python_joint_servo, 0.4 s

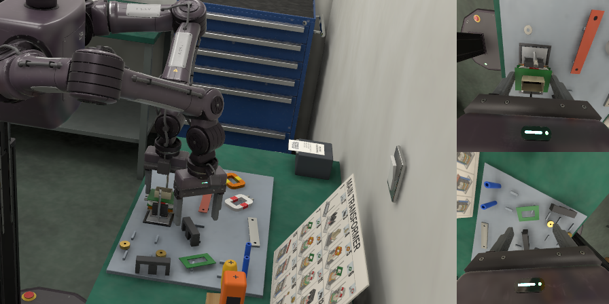R joints 115 37 -127 100 -66 16 30, 497 -205 147, 0 0 -100, -86 -50 0, 83. L joints 98 12 -116 106 -65 1 93, 381 14 67, 0 1 -100, 100 0 0, 75. Torso joints 741. Base. Camera 618 -1462 975, -5 89 -46, 99 11 12
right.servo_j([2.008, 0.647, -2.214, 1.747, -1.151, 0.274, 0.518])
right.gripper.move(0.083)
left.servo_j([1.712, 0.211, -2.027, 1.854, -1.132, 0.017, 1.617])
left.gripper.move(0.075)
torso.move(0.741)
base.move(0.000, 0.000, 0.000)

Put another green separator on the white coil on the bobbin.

left.servo_j([1.697, 0.209, -2.037, 1.845, -1.121, 0.001, 1.609])
left.gripper.move(0.100)
